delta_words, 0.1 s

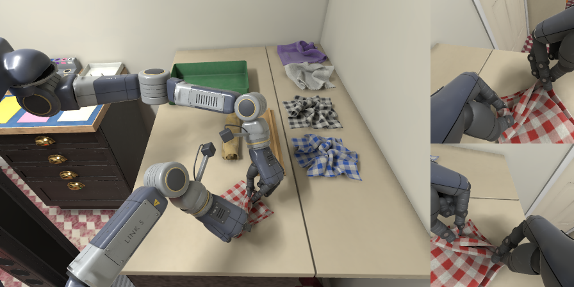R 7 592 336, 10 94 33, 86 8 -51, 0, tips 10 52 122, 21 41 122, 10 61 126, -10 43 56, -22 42 51. L 64 596 408, -29 95 -13, -65 -10 75, 0, tips 18 -35 124, 17 -50 125, 6 -45 63, -10 -43 56, -22 -42 51. Base. Camera 641, -5 70 72, 100 7 0

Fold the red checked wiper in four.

R right 7 down 8 near 8 tipaway 0t509532481i495488493m494479489r500500500l500500500 L right 5 down 7 near 5 tipaway 0t503462480i509537476m500500500r500500500l500500501 B500500500
